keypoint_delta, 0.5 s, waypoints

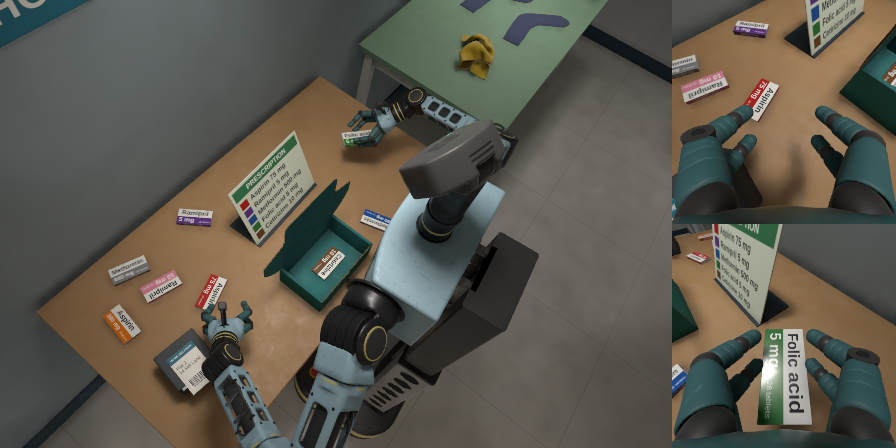R 197 1156 962, -80 56 -20, -25 0 97, 46, tips 19 -31 131, 19 31 131, -19 32 131, -19 -32 131. L -150 1172 358, -9 69 72, 99 0 13, 64, tips 19 40 131, 19 -40 131, -19 -40 131, -19 40 131. Base. Camera 2105, 10 88 47, 99 -11 0

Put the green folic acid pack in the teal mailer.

R500500499501499496499499505t500499500i500500500m500490498r500510498 L500500499504500501495500500t500500500i500500500m500500500r500500500 B499520468
